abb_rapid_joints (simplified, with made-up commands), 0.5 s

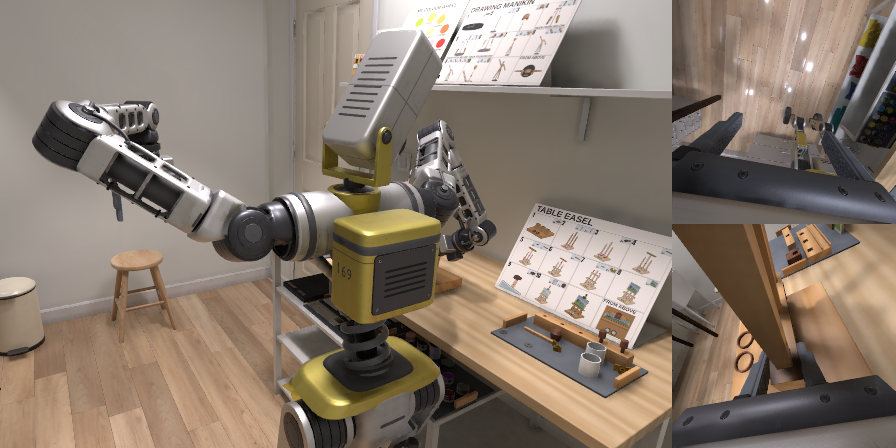R joints 123 36 124 121 -71 -84 26, 303 -479 111, 81 13 -57, 1 -98 -20, 36. L joints -20 126 35 105 125 -90 32, 381 315 329, 0 0 -100, 0 -100 0, 110. Torso joints 465. Base. Camera -670 494 612, 81 -52 -29, -53 -85 3
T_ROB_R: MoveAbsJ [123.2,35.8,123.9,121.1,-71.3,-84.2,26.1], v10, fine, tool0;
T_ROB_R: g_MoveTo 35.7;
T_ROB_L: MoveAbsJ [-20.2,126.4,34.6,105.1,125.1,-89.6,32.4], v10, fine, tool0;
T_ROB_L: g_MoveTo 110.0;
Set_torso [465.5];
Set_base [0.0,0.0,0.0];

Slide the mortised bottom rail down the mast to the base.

T_ROB_R: MoveAbsJ [123.3,35.7,123.8,121.4,-71.3,-84.2,26.1], v10, fine, tool0;
T_ROB_R: g_MoveTo 50.7;
T_ROB_L: MoveAbsJ [-20.1,126.4,34.6,105.1,125.2,-89.7,32.4], v10, fine, tool0;
